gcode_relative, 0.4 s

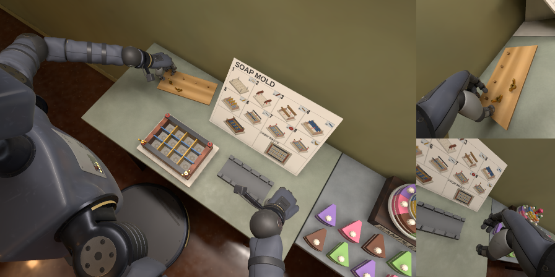R 440 -372 198, -1 0 -100, 100 -1 -1, 36, tips 15 21 125, 24 72 126, 6 72 126, -10 40 66, -21 39 59. L 540 305 55, 7 -1 -100, -99 15 -7, 19, tips 15 -23 124, 15 -71 126, 6 -44 74, -10 -40 66, -21 -39 59. Base. Camera 200 -334 1054, 25 28 -93, 75 -66 1

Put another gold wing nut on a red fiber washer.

T2 G91 G1 X1.7 Y0.8 Z-20.5 A-0.1 B0.0 C-1.0 S8.0
T2 M100 (thumb) 0.4 -7.2 -0.1
T2 M100 (index) 0.4 9.3 0.1
